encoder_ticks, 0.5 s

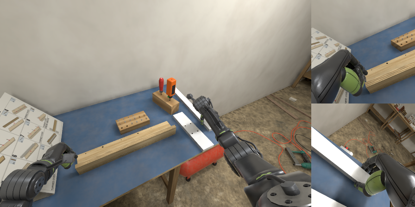R joints 32 36 -7 58 -3 -82 77, 504 -584 815, 1 -1 -100, 5 -100 1, 32, tips 20 23 124, 21 71 125, 4 70 125, -12 68 121, -28 67 109. L joints 18 17 -22 112 14 -67 35, 528 102 919, 23 -31 -92, -97 -1 -24, 0, tips 21 -44 80, 17 -48 125, 6 -44 75, -10 -40 66, -22 -38 59. Torso joints 468. Base. Camera 101 -41 1448, 69 -35 -63, -45 -89 0
2418,2452,1968,2708,2019,1119,2919,32,20,23,124,21,71,125,4,70,125,-12,68,121,-28,67,109,2248,2240,1797,3318,2208,1281,2442,0,21,-44,80,17,-48,125,6,-44,75,-10,-40,66,-22,-38,59,468,0,0,2048

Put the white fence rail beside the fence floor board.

2191,2518,2053,2964,2087,1043,2950,17,19,78,91,20,36,111,5,51,117,-12,61,119,-28,67,109,2249,2240,1797,3317,2209,1281,2442,0,21,-44,81,17,-48,125,6,-43,75,-10,-40,67,-22,-38,60,467,0,0,2048
